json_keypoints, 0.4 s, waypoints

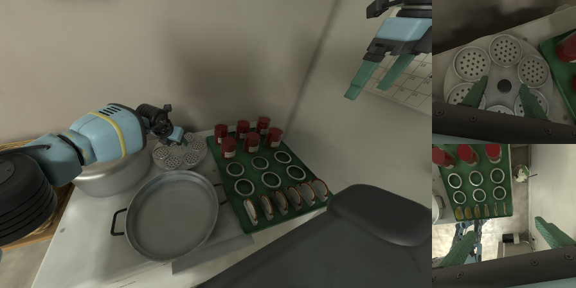R 336 -482 361, 0 0 -100, 0 -100 0, 110. L 679 -84 68, 35 -32 -88, -68 -73 0, 58. Base. Camera 177 -34 496, 67 -30 -68, -41 -91 0
{"right": {"points": [336.0, -482.0, 481.2, 336.6, -417.0, 361.2, 336.3, -547.0, 361.2]}, "left": {"points": [636.7, -45.1, 173.6, 652.3, -112.6, 68.0, 705.6, -55.1, 68.2]}, "base": [0.0, 0.0, 0.000]}

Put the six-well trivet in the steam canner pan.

{"right": {"points": [335.7, -482.5, 481.5, 335.9, -417.5, 361.6, 335.6, -547.5, 361.5]}, "left": {"points": [636.5, -45.0, 171.5, 665.9, -97.9, 66.1, 692.0, -69.7, 66.2]}, "base": [0.0, 0.1, 0.000]}
